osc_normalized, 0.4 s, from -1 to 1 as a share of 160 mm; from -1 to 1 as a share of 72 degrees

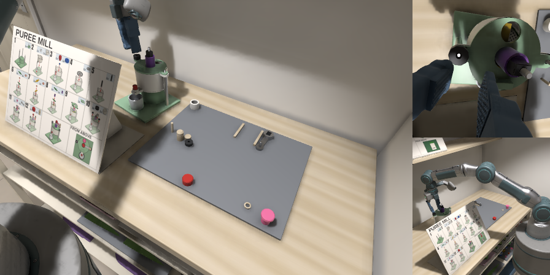R 668 296 198, -4 -17 -99, -25 -95 17, 33. Base. Camera 113 -322 546, 64 36 -68, 54 -84 6

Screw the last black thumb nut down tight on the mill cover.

[-0.418, -0.351, 0.041, 0.033, -0.015, -0.315, 0.27, 0.000, 0.000, 0.000]
